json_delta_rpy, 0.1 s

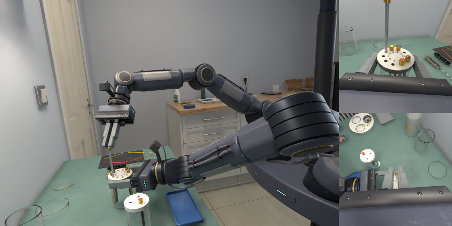R 713 -6 206, 28 61 -74, 91 -41 0, 9. L 696 -21 88, 89 -42 -16, -42 -91 0, 74. Camera 641 574 391, -19 -96 -19, -97 21 -8

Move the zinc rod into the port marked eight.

{"right": {"position": {"x": 0.0, "y": -0.1, "z": -7.1}, "grip": 0.00}, "left": {"grip": 0.59}}
